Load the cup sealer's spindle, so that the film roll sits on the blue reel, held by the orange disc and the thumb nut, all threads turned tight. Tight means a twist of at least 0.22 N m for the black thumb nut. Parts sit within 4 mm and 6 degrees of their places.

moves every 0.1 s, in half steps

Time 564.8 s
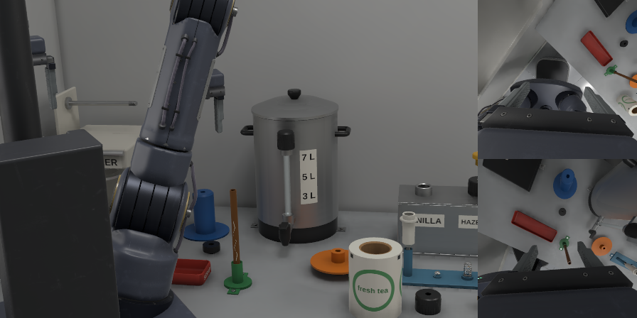C517 R478610644498599511595498532080e488532561 L402580588500600500590500543110e361529521

R509572581531522506500
R506564589536522508500
R500560591540520511500
R496566587540516511500
R493572579538512507500
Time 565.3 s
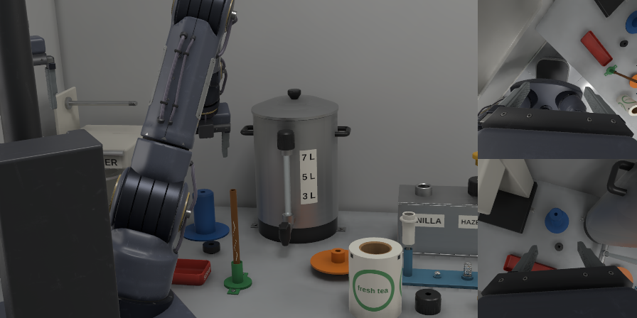C517 R479630668495590543599499514080e487535574 L402580588500600500590500543110e361529521

R490572568533508505500
R490572557527506506500
R489566546521504504500
R490552533516502502500
R493532518512500502500
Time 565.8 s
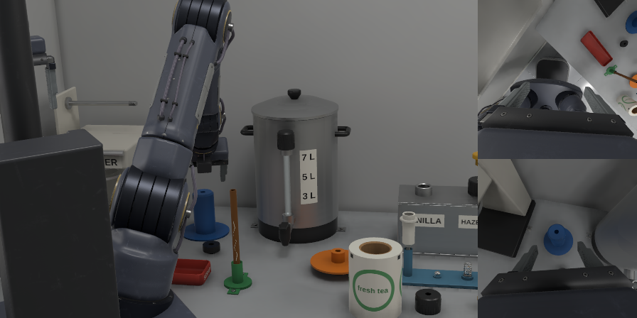C517 R476648681494580560599500510080e486543592 L402580588500600500590500543110e361529521

R496520511507500501500
hold
R499500498502500499500
hold
hold
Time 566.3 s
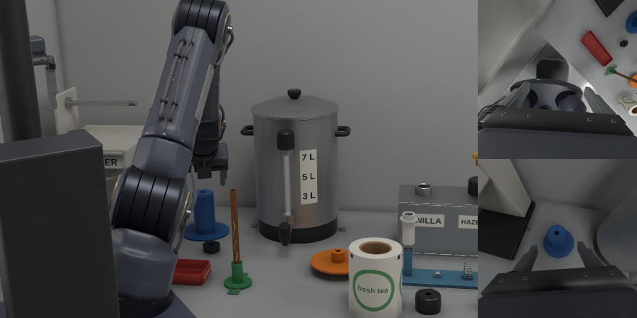C517 R476649682494578562599500510080e485544594 L402580588500600500590500543110e361529521

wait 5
R498496496
hold
hold
hold
R497504503500500500492
R498512510
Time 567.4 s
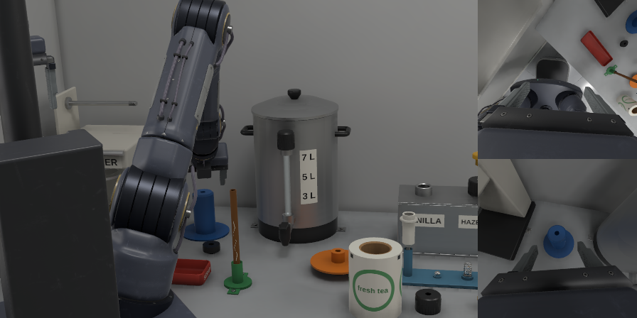C517 R476650683494578562599500510080e485545595 L402580588500600500590500543110e361529521

R495524519
R495536528
R495544535
R496544537
R496538532
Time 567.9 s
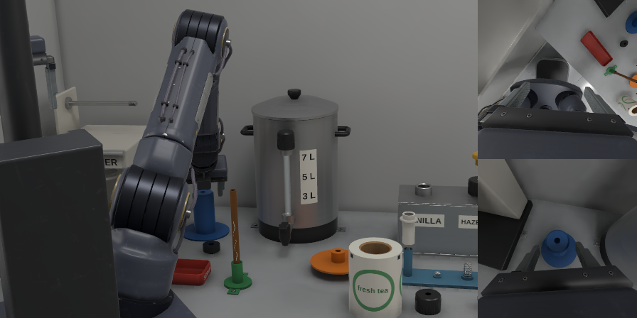C517 R475660691493578562599500510072e484553606 L402580588500600500590500543110e361529521

R495530524
R497520514
R499510507
hold
R499500498
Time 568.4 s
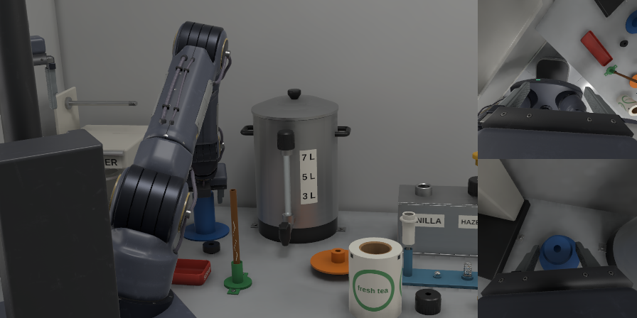C517 R475666696493578562599500510072e483558610 L402580588500600500590500543110e361529521

R499498498
hold
R499496498500500500468
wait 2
R499496498
R499494498
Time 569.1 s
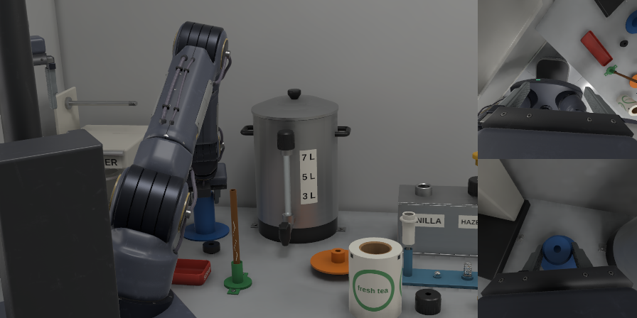C517 R475665696493578562599500510052e483558610 L402580588500600500590500543110e361529521

hold
R499492498
R499484498
R499476498502502504500
R496470500503508512500
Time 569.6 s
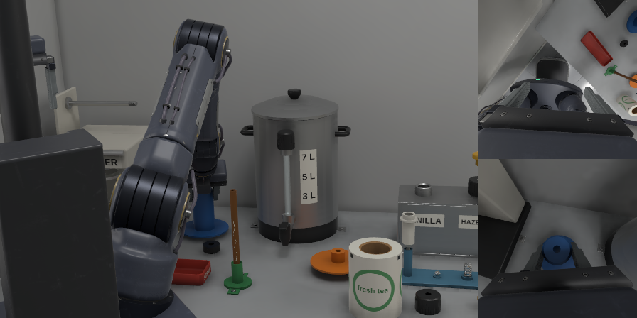C517 R475663696493578562600501510052e484557609 L402580588500600500590500543110e361529521

R495468504505514522500
R494468507505520533500
R493466509504524540500
R492462512504524544500
R492460512505522546500
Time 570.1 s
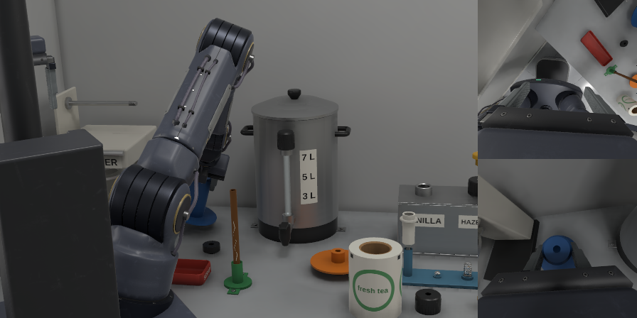C517 R473654698482572567594532491052e497558604 L402580588500600500590500543110e361529521

R495454513503522547500
R493448514501520548500
R491444515499518548500
R494438516499518548500
R493434514497514547500
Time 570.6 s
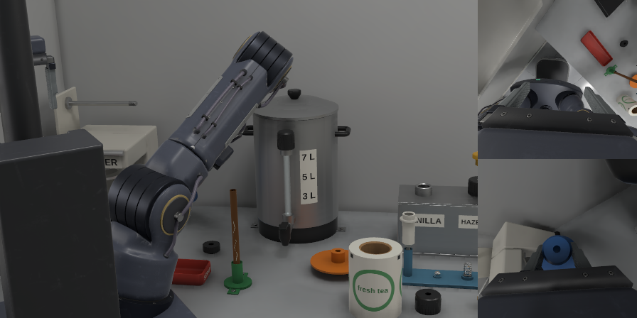C517 R472641703466560572568569475052e513564597 L402580588500600500590500543110e361529521

R493428514496512550500
R493426514496512550500
R492426512493510549500
R490426513490508548500
R490430513488506549500
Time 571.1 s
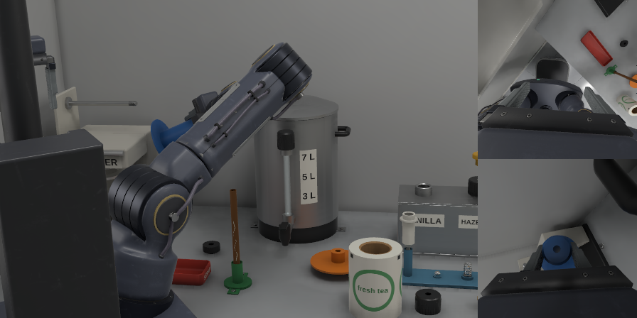C517 R470621707449545573526589464052e519569593 L402580588500600500590500543110e361529521

R491438510489506544500
R491446508489504540500
R491456504490502533500
R490468502492502527500
R494480501495502518500
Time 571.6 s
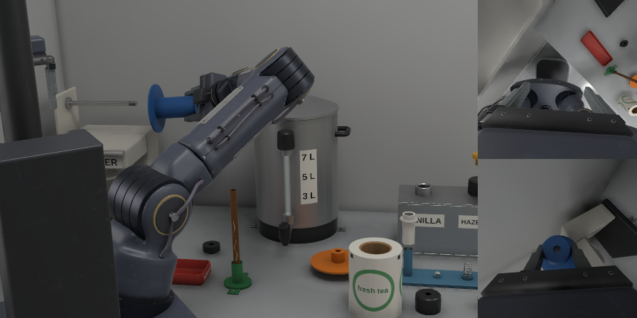C517 R468608710438532571493588454052e521571594 L402580588500600500590500543110e361529521

R496488500496500511500
hold
R499496498499500503500
hold
hold
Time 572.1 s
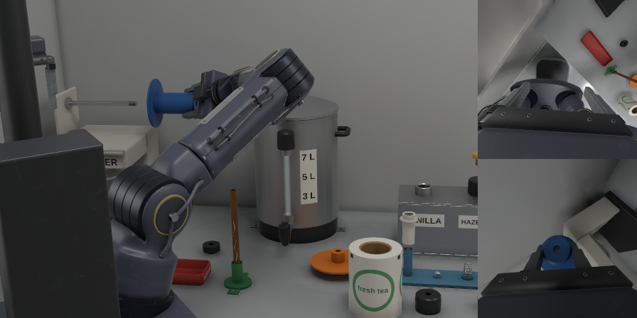C517 R467607710436531570489587452052e520571594 L402580588500600500590500543110e361529521

hold
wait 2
R488498498
R475498502e498508510
R459496505
R450496506
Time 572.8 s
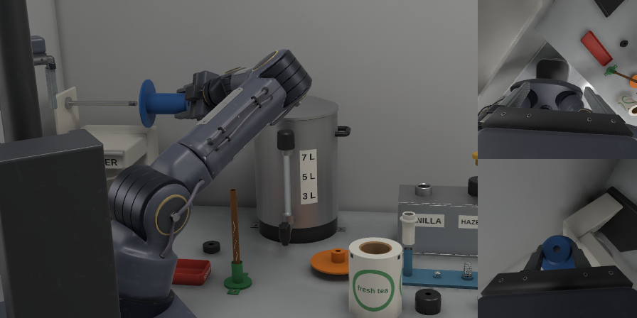C517 R461607712436531570489587452052e519572596 L402580588500600500590500543110e361529521

R453496507
R463496505
R465496504
R457496508
R439496511
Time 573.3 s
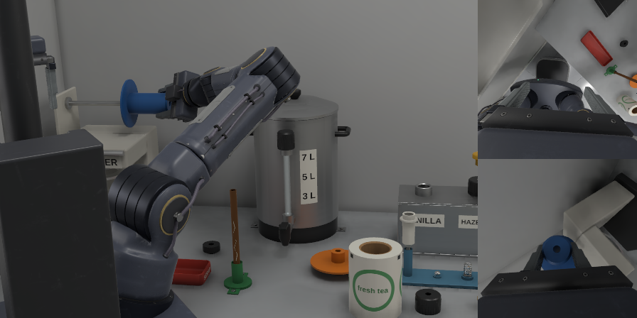C517 R449607714436531570489587452052e514571601 L402580588500600500590500543110e361529521

R425496513
R419496514
R415496515
R415496515
R418498516
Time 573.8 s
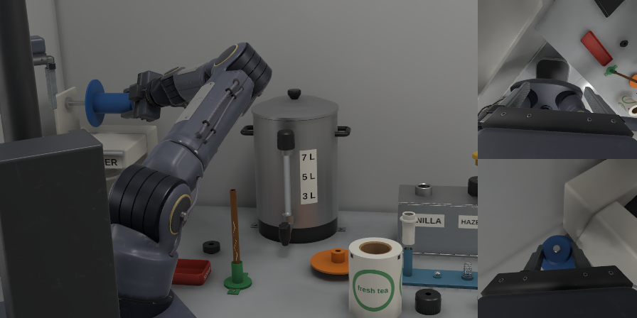C517 R427607720436531570489587452052e502570610 L402580588500600500590500543110e361529521

R426496515
R435496511
R450496506
R467496504
R478496501
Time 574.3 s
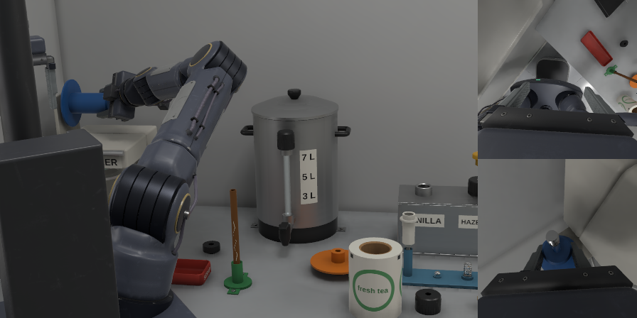C517 R413607723436531570489587452052e490570616 L402580588500600500590500543110e361529521

R487496499
R493496499
hold
hold
R494496496501500502540
R496496495501500502540
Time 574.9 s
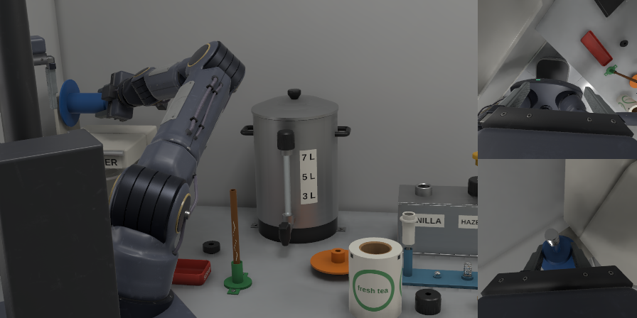C517 R412607723436531570488587452054e489570617 L402580588500600500590500543110e361529521

R496496495500500500540
R498498496500500500540
R502498495500500500535
R504498494
R510494487
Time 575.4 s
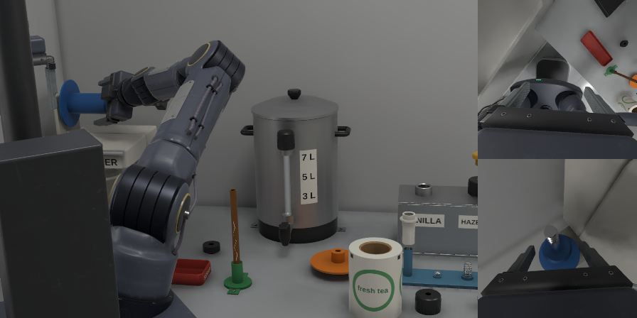C517 R412607722436531570489587452092e490570616 L402580588500600500590500543110e361529521

R518490477499500498500
R538490462494500496500
R555490446486502493500
R572496434477504488500
R580502428471504484500
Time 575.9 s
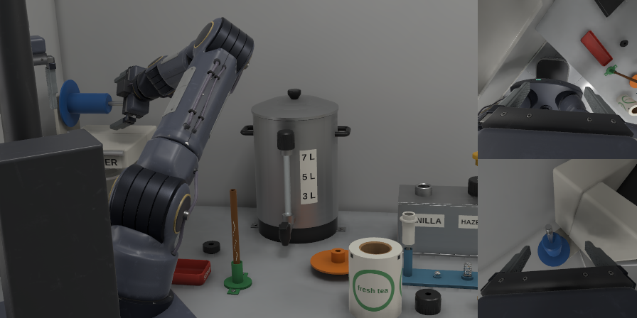C517 R426606709440544567493581441110e494558605 L402580588500600500590500543110e361529521

R586508428465506480500
R587512429461508480500
R587516429461510480500
R588518427461510480500e492468456
R586520428460512478500e496478465
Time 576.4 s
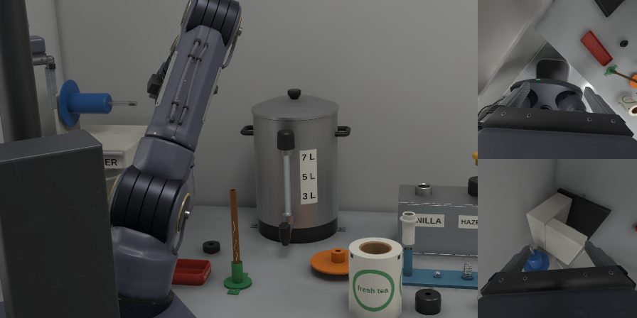C517 R450610690456574550500556417110e490542588 L402580588500600500590500543110e361529521

R588524427462514477500
R585524426462516477500
R587524425462518477500
R585526424464518477500
R587528423465520476500
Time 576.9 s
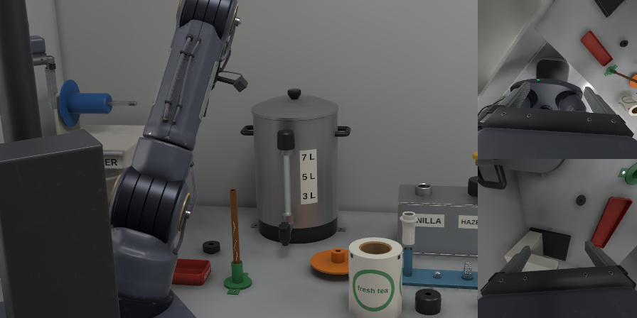C517 R474617671479594526493525403110e489538581 L402580588500600500590500543110e361529521

R582526423467522475500
R581528421469522474500
R583530420469522474500
R581530421472522475500
R580530419475524472500
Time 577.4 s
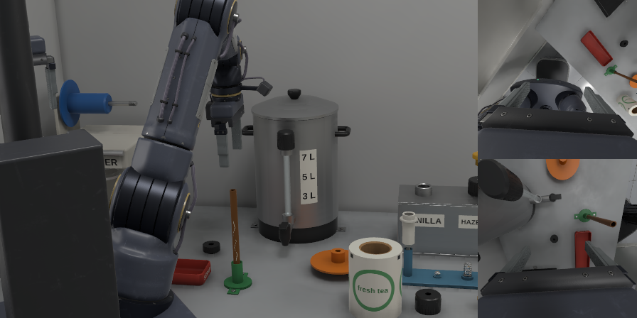C517 R497626650505600500475501403110e488537578 L402580588500600500590500543110e361529521

R579530420476524471500
R575532422479522472500
R575532422479522472500
R576532419478522468500
R575532422479520468500
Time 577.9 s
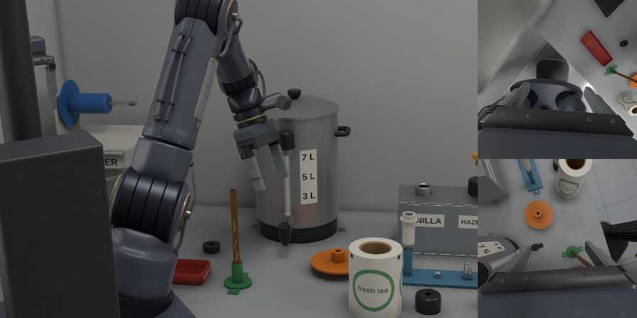C517 R518635628530592476454492412110e488537578 L402580588500600500590500543110e361529521

R573534422481518467500
R573532422483518466500e509514525
R571532423482516464500e510518533
R571532423480516463500e508524543
R563528433481512467500
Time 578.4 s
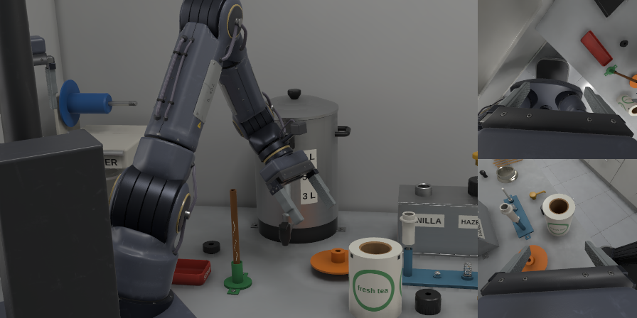C517 R538645608552572454438495422110e490541586 L402580588500600500590500543110e361529521

R554524444485510470500
R544518455487508475500
R534514463489506479500
R524508474492504486500
R513504484497502493500
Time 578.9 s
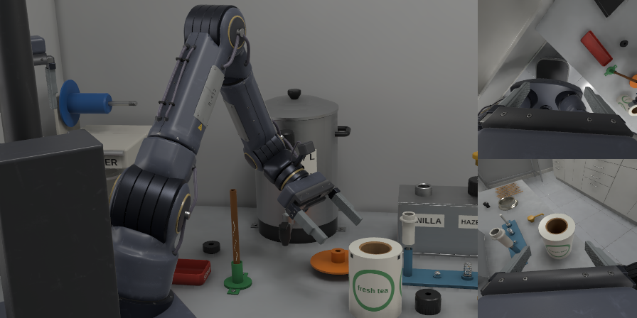C517 R548649599561556444433499426110e491548596 L402580588500600500590500543110e361529521

R505500491498500496500
hold
hold
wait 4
R504502494
R508508488
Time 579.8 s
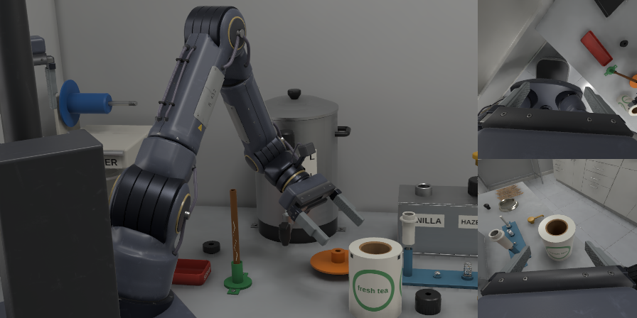C517 R549649598562556444433500426110e491549597 L402580588500600500590500543110e361529521

R517516479
R527524473
R533530466
R534532463
R537530464
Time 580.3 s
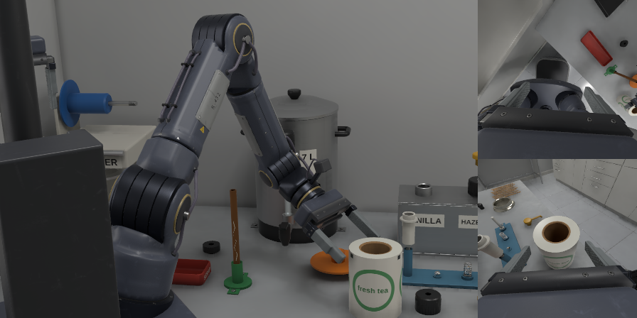C517 R557657591562555444433500426110e495554601 L402580588500600500590500543110e361529521

R533528466
R528524470
R521520478
R515512485
R509506490
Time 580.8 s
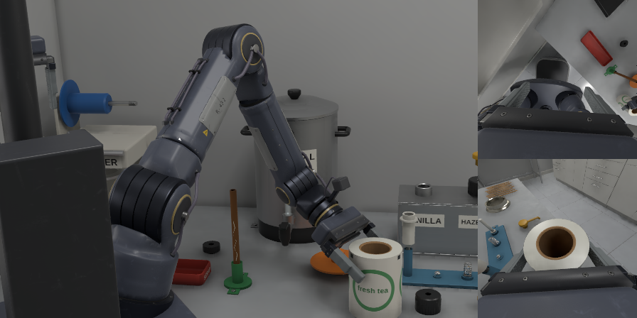C517 R564663584562555444433500426110e499559603 L402580588500600500590500543110e361529521

hold
hold
hold
R499498498500500500477
hold
R499496498
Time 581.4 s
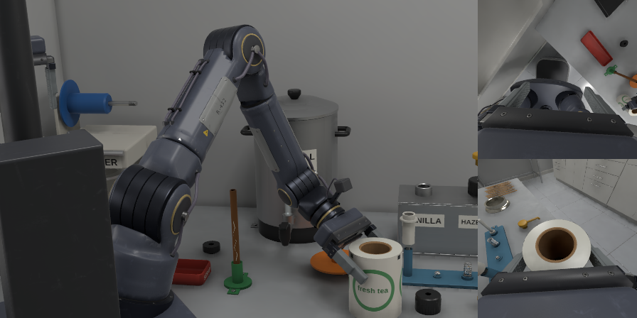C517 R564663584562555444433500426100e499559603 L402580588500600500590500543110e361529521

hold
R499494498
R499490498502500499500
R496482500
R491470504503498503500e497472473
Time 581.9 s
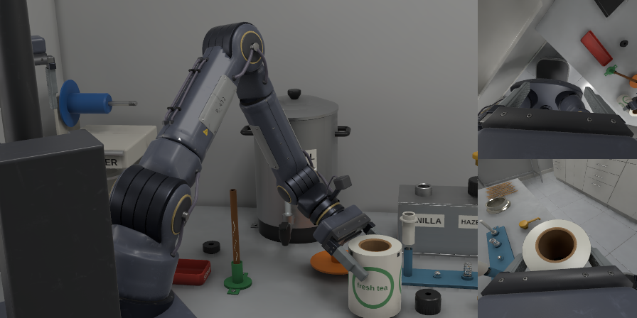C517 R564662584562556445433500426100e499558602 L402580588500600500590500543110e361529521

R476460515510496509500e490450452
R460448528516492513500e481436436
R443446549521488519500e475432422
R431446563526484526500
R427452569529484527500
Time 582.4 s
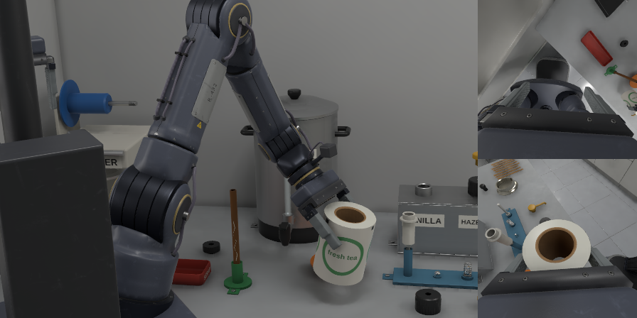C517 R550649596554576464441504419100e493541583 L402580588500600500590500543110e361529521

R427456573531484526500
R426458576529482527500
R425458578529480527500
R423458584531480526500
R423460584531482526500
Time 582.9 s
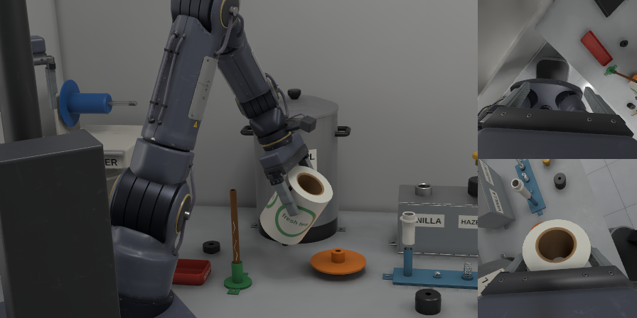C517 R530638618536593495453514413100e489533565 L402580588500600500590500543110e361529521

R427462584528482525500
R427460588530480524500
R427460588530480524500
R427458588529480522500
R430460589529480522500
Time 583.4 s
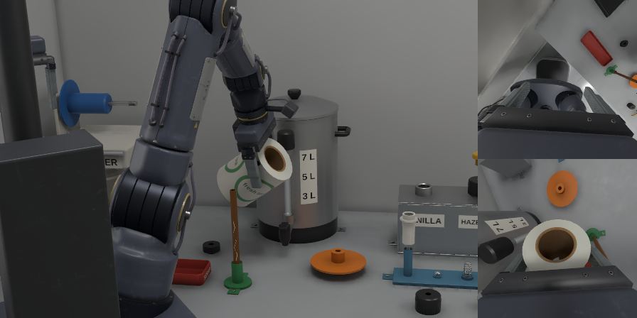C517 R510629641513596525465528410100e488532561 L402580588500600500590500543110e361529521

R427460593529478522500
R431460591528480520500
R431458593530480520500
R434458594530480520500
R436462593530482518500
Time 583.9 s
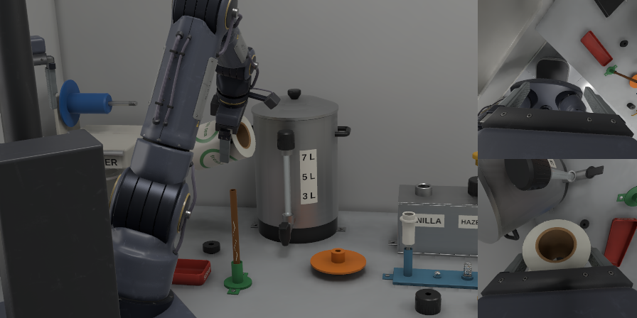C517 R492620667489587549476545414100e488533567 L402580588500600500590500543110e361529521

R437462595530482518500
R439462596530482518500
R442464597529482516500
R445466598528484514500e517532560
R450468596525486513500
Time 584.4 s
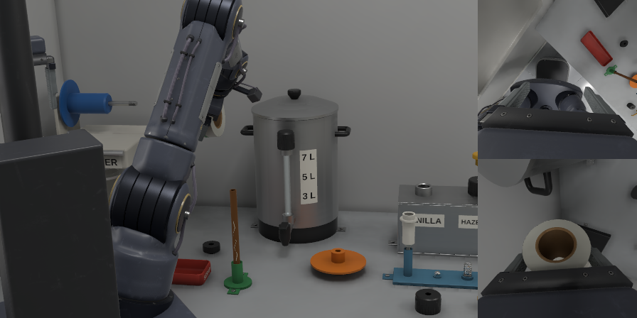C517 R476612693469570565482562424100e491539582 L402580588500600500590500543110e361529521

R457472586523486512500
R465478574519488509500
R475482559514492507500
R484486539509496505500
R491490524506498504500
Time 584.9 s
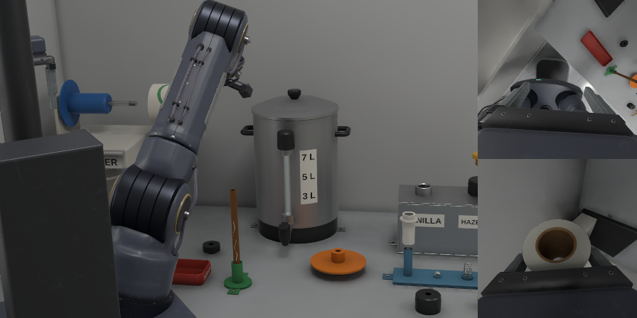C517 R469609710460560569485570430100e493548594 L402580588500600500590500543110e361529521

hold
hold
hold
hold
R486492502
R469492505
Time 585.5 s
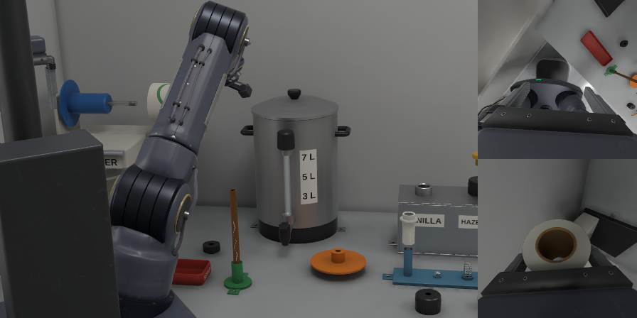C517 R468609711459559570484571431100e492549596 L402580588500600500590500543110e361529521

R443492509
R424492511
R411492515
R415494515
R425492513
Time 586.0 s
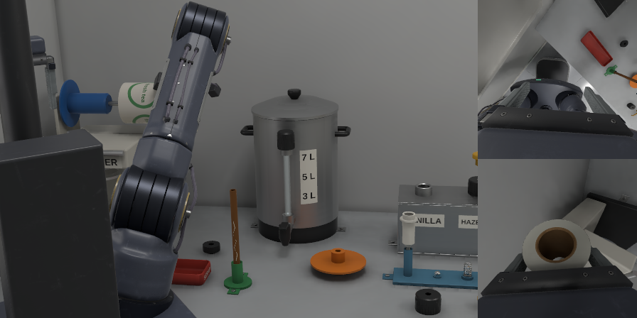C517 R449609716460559570485571431100e483549601 L402580588500600500590500543110e361529521

R439492509
R453492507
R459494505
R449494507
R433492512
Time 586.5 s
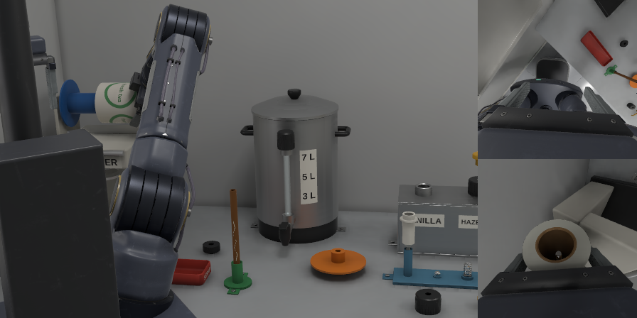C517 R435609719459559569485571431100e474550605 L402580588500600500590500543110e361529521

R421492515
R423492514
R440492508
R457492506
R475492502
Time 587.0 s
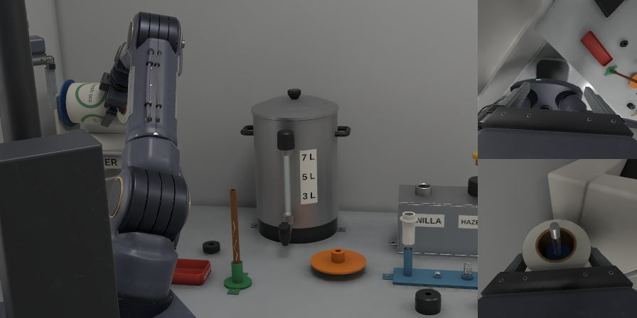C517 R417609723460559570485571431100e462553609 L402580588500600500590500543110e361529521

R482492499
R490492498
hold
hold
R495494498501500502510
hold
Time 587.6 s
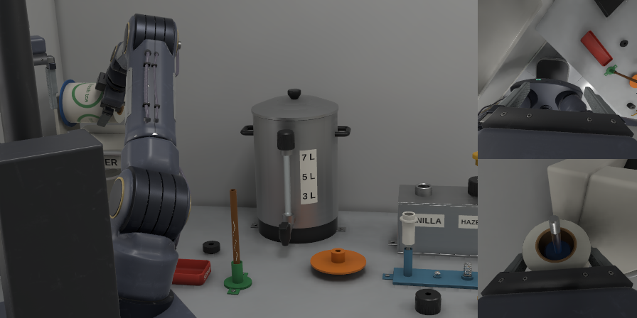C517 R415609723460560569485571431100e460553610 L402580588500600500590500543110e361529521

R496494495
R498496494
hold
R504500494
R509492485
